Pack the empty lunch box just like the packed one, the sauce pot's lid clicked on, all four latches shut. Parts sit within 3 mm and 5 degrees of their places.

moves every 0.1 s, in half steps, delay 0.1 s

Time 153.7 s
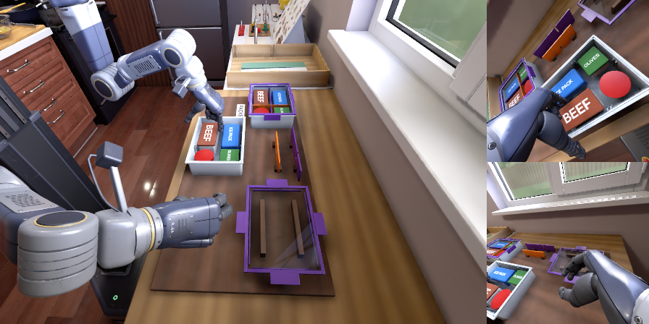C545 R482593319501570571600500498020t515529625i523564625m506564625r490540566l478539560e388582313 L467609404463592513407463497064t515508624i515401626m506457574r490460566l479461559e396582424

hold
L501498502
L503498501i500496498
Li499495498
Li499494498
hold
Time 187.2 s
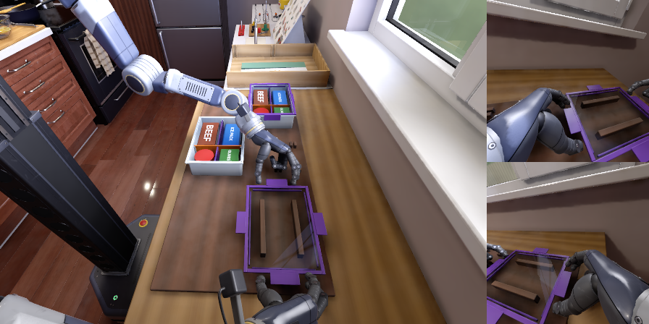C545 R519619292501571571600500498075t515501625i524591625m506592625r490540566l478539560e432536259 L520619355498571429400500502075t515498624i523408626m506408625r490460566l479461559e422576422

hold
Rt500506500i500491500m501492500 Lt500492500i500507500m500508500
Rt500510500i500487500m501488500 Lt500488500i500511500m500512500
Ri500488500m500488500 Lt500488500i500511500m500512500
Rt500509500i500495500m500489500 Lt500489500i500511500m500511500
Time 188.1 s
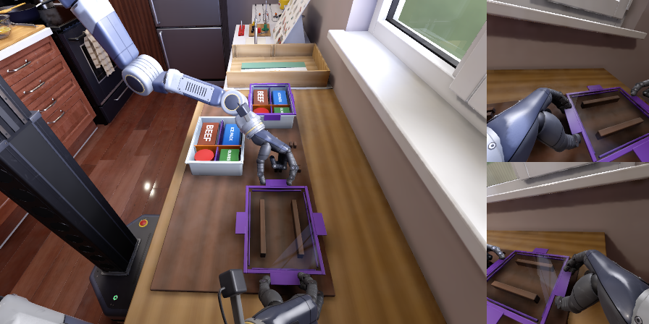C545 R519619292501571571600500498052t515511625i524577625m506578626r490540566l478539560e432536259 L520619355498571429400500502052t515488625i524419625m506423625r490460566l479461559e422576422

Rt501510499i499496500 Lt500489499i499506500m500504500l501500497
Rr500500497 Lr500500497
Rt500511499i500493500m500493499r500500497l501500497 Lt501489499i499509499m500506499r500500497l501499498
Rt500511499i500492499m500492499r500500497 Ll500500498
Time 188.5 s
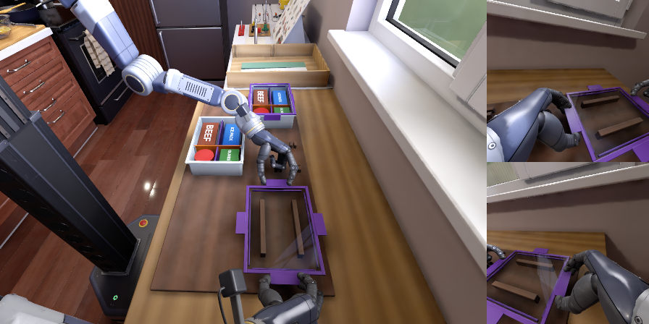C545 R519619292501571571600500498049t515513625i524577626m506577625r490540563l479539557e432536259 L520619355498571429400500502049t515485624i524419625m506424625r490460563l479461556e422576422

R499492503t500512499r500500497 L499492503t501489499r500500497l500500498
R499482503t500512499i499493499m500493499r500500497l500500498 L499482503r500500497l500500498
R498462501 L499464503
R496442501r500501497l500500498 L498444501m500504499r500499498l500499498
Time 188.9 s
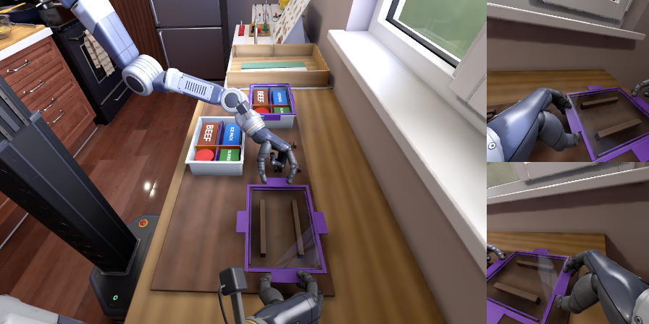C545 R519616292501571571600500498045t515514625i524574625m506574625r490540559l479539554e431535258 L520617355498571429400500502046t515485624i524421625m506426625r491460559l479460554e422576422

R489436511 L492436512
R480442530 L480442532
R469460551r499501499l500501499 L469460551r499499498l500499499
R458482568 L460482568t501488498i499506500m501506499
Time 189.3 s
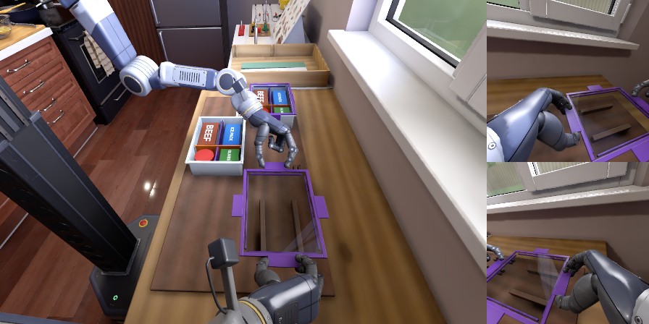C545 R516604296502571571600500498045t515514625i524574626m506573625r491541557l479539552e428524252 L517604359499571429400500502044t515484624i524423625m506425625r491459558l479459552e419577423

R453496577 L453496577
R451498578r500502499l500501499 L451498578r500498499
R451498578 L451500578
R451500578 L451500578
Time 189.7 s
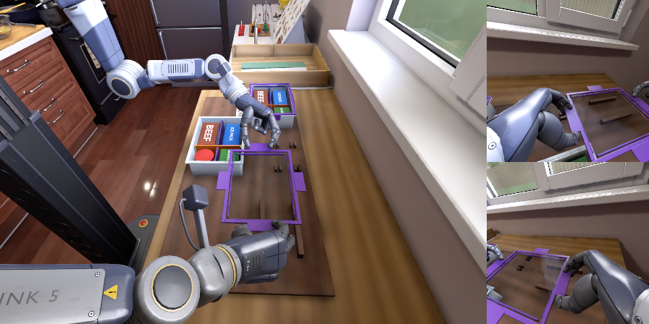C545 R505603314502571571600500497045t515514625i524574626m506573625r490542556l478541551e422523249 L506603378499571429400500502044t515483624i525424626m506425625r490457556l478458551e404581425

R452500580 L453500577
R452500580 L453500577
R452500580 L451500578
R450500580 L451500578498502501500
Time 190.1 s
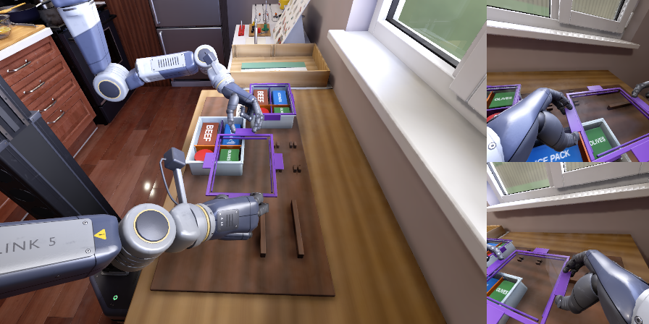C545 R496603330502571571600500497045t515514625i524574626m506573625r490543556l478541551e420526249 L497603393499571429400500502044t515483624i525424626m506426625r490457556l478458551e396582423

R450500580 L453502577
R452500580 L453502577
R453498577 L454500574
R454498574e503544523 L456500572
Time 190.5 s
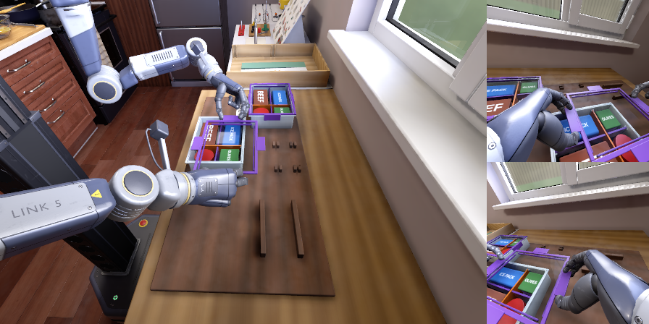C545 R485604347502571571600500497045t515514625i524574626m506573625r490543556l478541551e419535251 L487604410499570429400501502044t515484624i525424626m506426625r490457556l478458551e391582420

R461500563e504538522 L462500561
R469500547e504530520 L471500546
R480500530e503518514 L483500528
Re505508507
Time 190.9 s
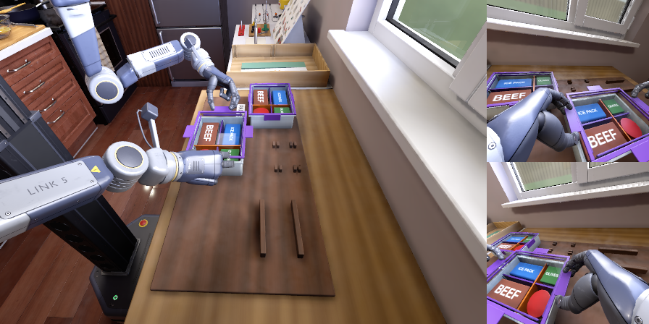C545 R478603359502571571600500497045t515514625i524574626m506573625r490543556l478541551e419543256 L479604423499570429400501502044t515484624i525424626m506426625r490457556l478458551e391582419

L498500501
hold
R498498501 L497498499
hold
hold
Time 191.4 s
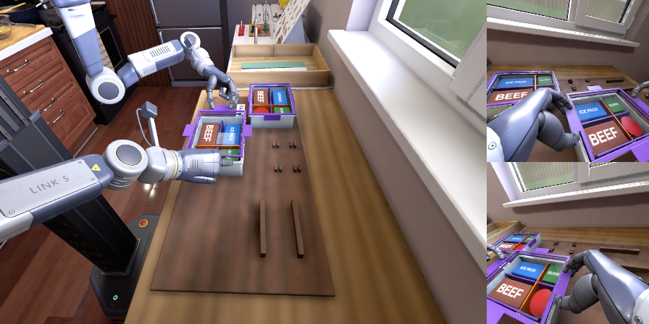C545 R478604360502571571600500497045t515514625i524574626m506573625r490543556l478541551e419544256 L479604423499570429400500502044t515484624i525424626m506426625r490457556l478458551e391582419

hold
R498508501499498498500 L497508499
R499518503 L496516500
R499516503 L496514501
R498510501 L498510501
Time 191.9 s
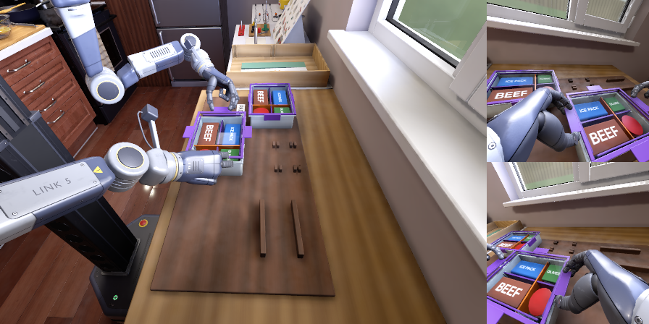C545 R478606360502571570600500498045t515514625i524574626m506573625r490543556l478541551e418546257 L479606423499570429400500502044t515484624i524424626m506426625r490457556l478458551e391582419

R498508501 L498510501502500499500
R498508501 L497510499
R498508501 L497508499
R498508501 L498506501
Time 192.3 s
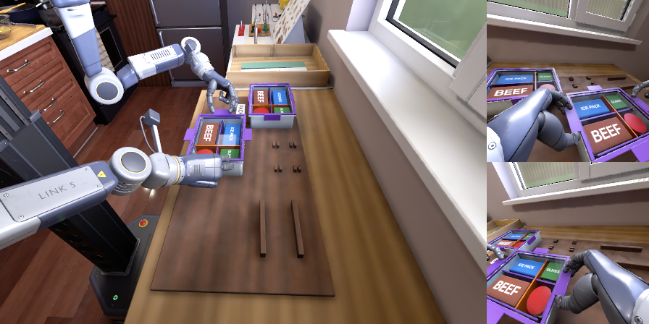C545 R478608360502571570600500498045t515514625i524574626m506573625r490543556l478541551e417548258 L479608423499571429400501502044t515484624i525424626m506426625r490457556l478458551e390582419

L498504501
hold
R498504501
hold
R498498501 L498500501500500500500
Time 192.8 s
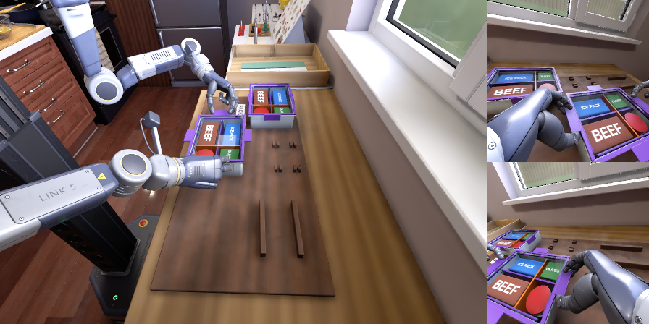C545 R478609360502571571600499498044t516514625i525574626m506573625r490543556l478541551e417549258 L479609424499571429400501502043t515484624i525424626m506426625r490457556l478458551e391582419

hold
hold
R498500501 Lt502488499i498506499m500505499
R498498501 L498498501500500500500
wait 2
